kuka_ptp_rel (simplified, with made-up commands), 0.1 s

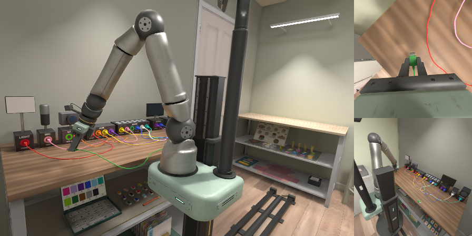R joints 19 16 -37 133 60 18 -71, 328 -340 80, 34 -26 -91, -62 -79 0, 19. Torso joints 467. Base. Camera 554 492 364, -70 -70 -17, -71 70 6

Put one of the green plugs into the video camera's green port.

PTP_REL {A1 -1.24, A2 2.59, A3 -3.98, A4 -2.30, A5 1.01, A6 1.79, A7 2.18}
GRIP(0.0)
SET_torso({t1 -0.9})
